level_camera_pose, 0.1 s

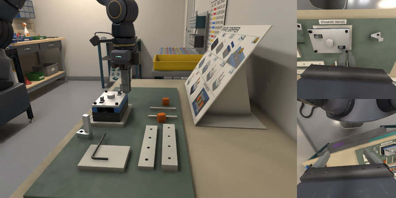R -372 -55 212, 0 100 0, 31 0 95, 110. L -70 181 572, 0 100 0, 19 0 98, 7. Base. Camera 266, 0 36 93, 100 1 0
R407486303500600500531500595110 L482545393500600500519500598007 B500500500

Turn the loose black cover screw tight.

L482546393500600500519500598022
